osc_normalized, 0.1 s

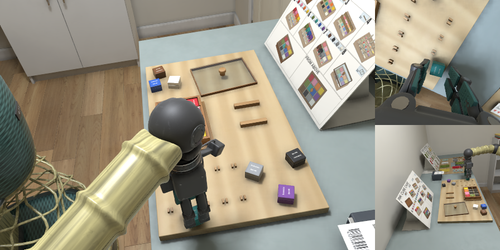R 563 -487 76, 0 0 -100, 3 -100 0, 47. Camera 499 -866 691, 15 69 -71, 95 -30 -10

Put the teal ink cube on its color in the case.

[-0.005, 0.002, -0.032, 0.000, 0.000, 0.000, 0.17]
